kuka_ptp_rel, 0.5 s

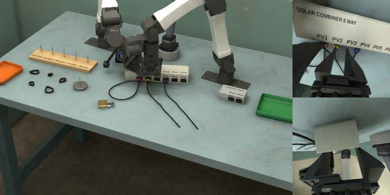R joints 42 0 132 27 40 -65, 214 -22 843, -34 73 -60, -90 -43 -2, 75. L joints 44 15 106 61 84 69, 238 48 846, -9 -5 -99, -42 91 0, 30. Camera 1706 857 1885, -72 -41 -57, -50 87 1

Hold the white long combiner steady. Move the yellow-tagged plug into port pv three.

R: PTP_REL {A1 -0.98, A2 0.63, A3 0.17, A4 1.12, A5 -0.45, A6 -1.35}
L: PTP_REL {A1 0.70, A2 3.27, A3 -3.43, A4 0.09, A5 -0.03, A6 0.68}
